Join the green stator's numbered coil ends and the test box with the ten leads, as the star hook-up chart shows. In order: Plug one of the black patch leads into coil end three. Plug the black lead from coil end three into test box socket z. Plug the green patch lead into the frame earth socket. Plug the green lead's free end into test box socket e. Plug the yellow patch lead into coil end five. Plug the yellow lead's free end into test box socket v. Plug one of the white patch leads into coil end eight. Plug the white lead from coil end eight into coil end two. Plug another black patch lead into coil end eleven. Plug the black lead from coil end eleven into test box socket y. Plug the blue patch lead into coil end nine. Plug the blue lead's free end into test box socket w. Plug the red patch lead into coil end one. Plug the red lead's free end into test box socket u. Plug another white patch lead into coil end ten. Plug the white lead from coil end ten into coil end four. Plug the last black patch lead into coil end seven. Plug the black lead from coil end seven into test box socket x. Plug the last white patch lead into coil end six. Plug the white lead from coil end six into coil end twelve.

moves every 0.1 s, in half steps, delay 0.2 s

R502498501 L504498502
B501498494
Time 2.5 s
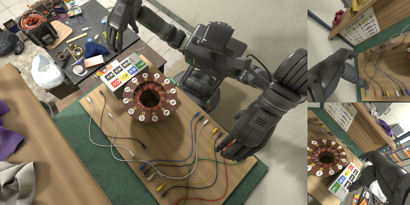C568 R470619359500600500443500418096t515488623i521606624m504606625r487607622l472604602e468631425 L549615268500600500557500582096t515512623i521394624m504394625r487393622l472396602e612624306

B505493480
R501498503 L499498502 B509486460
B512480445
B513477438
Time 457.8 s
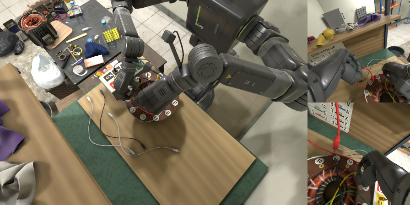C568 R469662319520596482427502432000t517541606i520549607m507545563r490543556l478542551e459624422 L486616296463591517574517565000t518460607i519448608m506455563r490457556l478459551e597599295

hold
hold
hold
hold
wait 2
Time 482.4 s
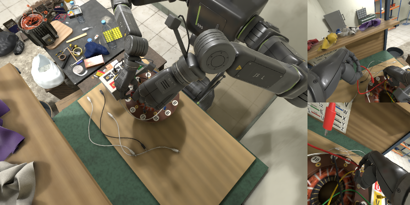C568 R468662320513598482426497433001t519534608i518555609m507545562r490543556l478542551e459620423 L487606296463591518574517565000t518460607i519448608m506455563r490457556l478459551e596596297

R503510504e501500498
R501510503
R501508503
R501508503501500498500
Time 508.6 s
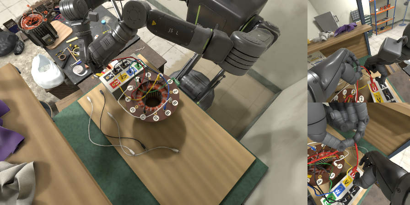C568 R440642349547588497461517410015t517526606i517568608m506544574r490540566l479539559e454620442 L446617338463591517574518565000t518460607i519448608m506455563r490457556l478459551e556591320

R495498509503500499500
R504498502
hold
hold
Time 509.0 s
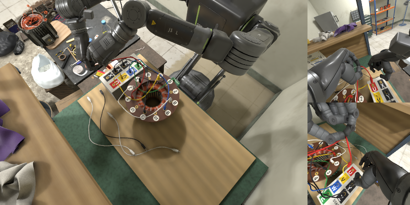C568 R437643351547588497461518410015t517526606i517568608m506544574r490540566l479539559e454620443 L446617338463591517574518565000t518460607i519448608m506455563r490457556l478459551e557591319

R503498499
hold
R512496490501500498500
R525494477503500495500
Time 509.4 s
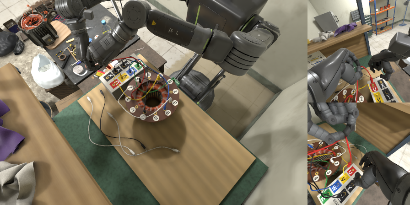C568 R437643351547588498461519410015t517526606i517568608m506544574r490540566l479539559e454620442 L446617338463591517574518565000t518460607i519448608m506455563r490457556l478459551e557591319

R536492469505500496500t500501500i500498499
R539492473504502497500t500504499i500495498m500500499r500500498l500500499
R531492484t500502499i500498499m501500500r499500500l500501500
R516494495t500499500i500500501m500500501l500500501
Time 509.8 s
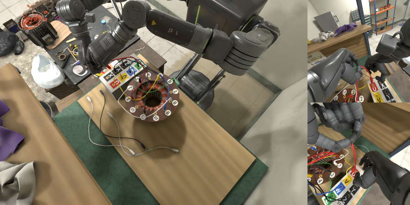C568 R443642346550587500461522410013t517527606i517566607m506544574r490540566l479539559e455619438 L446617338463591517574518565000t518460607i519448608m506455563r490457556l478459551e557591319

Rt500498501i500502501m500500501r500500501l500500501
hold
hold
hold
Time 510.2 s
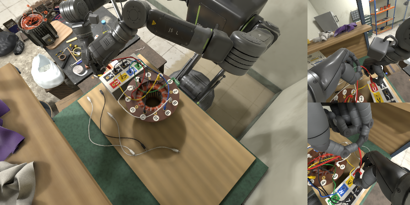C568 R445641345550587499461522411013t517527606i518567608m506544574r490540566l478539560e455619438 L446617338463591517574518565000t518460607i519448608m506455563r490457556l478459551e556591320

hold
R503498499
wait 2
R504498500
hold
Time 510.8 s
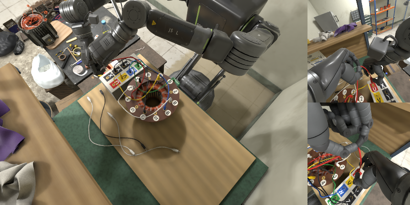C568 R445642345550587499461522411013t517527607i518567608m506544574r490540566l478539560e455619438 L446617338463591517574518565000t518460607i519448608m506455563r490457556l478459551e556591319

Rt500501500i500499500
R504496502t500503499i500497499m500500499r500500499l500500499
Rt500502500i500498500m500500501r500499500l501500500
Rt500504500i500495500m500500501r500499500
R504496500i500495500m500500501r500500501
Rt500503500i500495500
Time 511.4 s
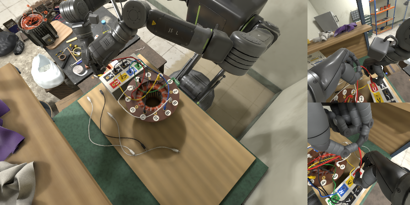C568 R445641345550587499461522411010t517529607i518564608m506543574r490540566l479539560e455619438 L446617338463591517574518565000t518460607i519448608m506455563r490457556l478459551e556591320

Rt500502500i501495500
Rt500502500i501495500
Rt500502500i501495500
Rt500503500i500495500
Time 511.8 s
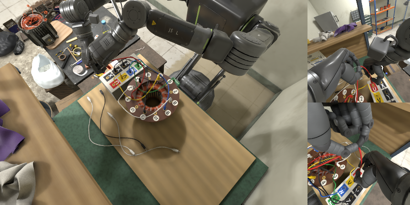C568 R445641345550587499461522411004t517533607i518559608m506543574r490540567l479539560e455619438 L446617338463591517574518565000t518460607i519448608m506455563r490457556l478459551e556591320

Rt500503500i500495500
Rt501505497i501494496m500500499r500500498l500500499
Rt502511493i503489492m500500497r500500497l500500497
Rt502517489i504484488
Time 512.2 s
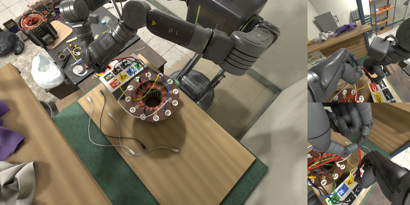C568 R445641345550587499461522411001t517534608i518556609m506543574r490540566l479539560e455619438 L446617338463591517574518565000t518460607i519448608m506455563r490457556l478459551e556591320

Ri504485489m500500497r500500497l501500497
Rt502519489i504483489m500500497r500500497l501500497
Rm500500497r500500497
Rm500500497r500500497l500500498
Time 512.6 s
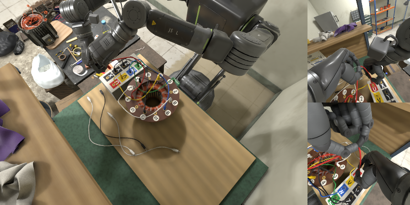C568 R445641345550587499461522411001t518533607i519555608m506544571r490540563l479539556e455619438 L446617338463591517574518565000t518460607i519448608m506455563r490457556l478459551e556591320

Rt501518490i503485490m500500497r500500497l500500498
Rt500512494i502490494
Rt500504498i501496498m500500501r500500501l501500500
Rt501499500i499500500m500500502l500500501
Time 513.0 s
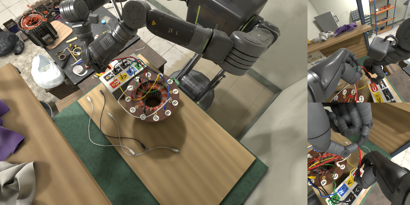C568 R445641345550587499461522411001t518533608i519555609m506544567r491540559l479539553e455619438 L446617338463591517574518565000t518460607i519448608m506455563r490457556l478459551e556591320

Rt501498500i500501500
Rt500497500i499502500l500500501
Rt500497500i500503500
Rt499494500i499509499m500500502r500500502l500500502
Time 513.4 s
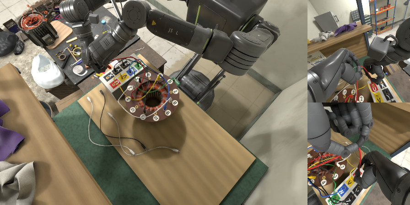C568 R445641345550587499461522411003t518532608i518556609m506544569r491540560l479539554e455619438 L446617338463591517574518565000t518460607i519448608m506455563r490457556l478459551e556591320

Rt499493500i499511499
Rt499496499m500500502r500500502
Rt499500499m500500504r500500502l500500502
Rt500501499
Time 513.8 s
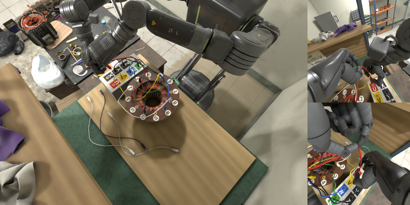C568 R445641345550587499461522411014t518525607i518566608m506543570r491540562l479539556e455619438 L446617338463591517574518565000t518460607i519448608m506455563r490457556l478459551e556591320

Rr499500502l500500502
Rl500500502
Rr500500502
Rr500501501
R501498503
R488502510e499498502
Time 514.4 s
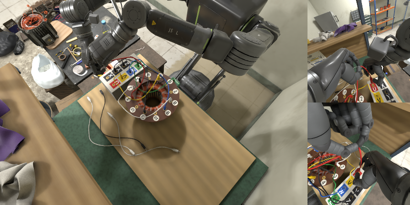C568 R445641345550587499461522411015t517526606i517568608m506543574r490540565l478539559e455619438 L446617338463591517574518565000t518460607i519448608m506455563r490457556l478459551e556591319

R476506517e499500506
R469506524499500502500e498502512
R472506528
R483502520
